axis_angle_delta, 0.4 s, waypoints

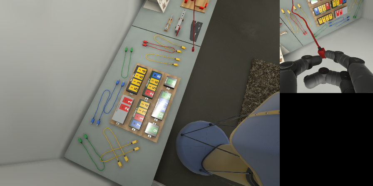R 771 -52 1546, 34 45 -83, -14 89 42, 0, tips 0 -22 167, 15 5 173, -15 -25 119. Base. Camera 342 465 2005, 28 -16 -95, -62 -79 -5

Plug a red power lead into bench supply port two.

position: 9.1 6.1 -0.7; rotation: -0.08 0.01 -1.00 11.8; thumb: 0.0 0.6 -0.3; index: 0.0 -0.8 -0.4; middle: 0.0 0.0 0.0
base: 0.0 0.0 0.0
